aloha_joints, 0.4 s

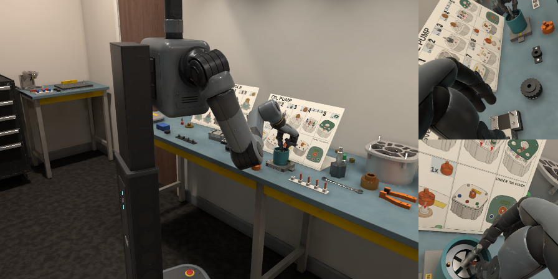R joints 16 19 -46 104 -6 -77 72, 546 -43 923, 5 17 -98, 97 -26 0, 5, tips 16 32 123, 25 63 125, 6 44 75, -13 40 66. L joints -34 67 27 130 91 -63 -31, 393 378 1038, 0 0 -100, -70 71 0, 35, tips 17 -21 124, 26 -72 125, 6 -72 125, -13 -41 67. Torso joints 767. Base. Camera -371 -1119 1443, 42 84 -34, 90 -44 1
[-0.598, 1.166, 0.478, 2.274, 1.595, -1.104, -0.540, 0.36, 0.017, -0.021, 0.124, 0.026, -0.072, 0.125, 0.006, -0.072, 0.125, -0.013, -0.041, 0.067, 0.285, 0.340, -0.795, 1.814, -0.103, -1.347, 1.264, 0.05, 0.016, 0.032, 0.123, 0.025, 0.063, 0.125, 0.006, 0.044, 0.075, -0.013, 0.040, 0.066, 0.767, 0.000, 0.000, 0.000]

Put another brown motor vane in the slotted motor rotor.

[-0.599, 1.167, 0.477, 2.277, 1.592, -1.103, -0.537, 0.36, 0.017, -0.021, 0.124, 0.026, -0.072, 0.125, 0.006, -0.072, 0.125, -0.013, -0.041, 0.067, 0.294, 0.439, -0.737, 1.967, 0.037, -1.381, 1.110, 0.05, 0.017, 0.031, 0.123, 0.025, 0.062, 0.125, 0.006, 0.044, 0.075, -0.013, 0.040, 0.066, 0.767, 0.000, 0.000, 0.000]
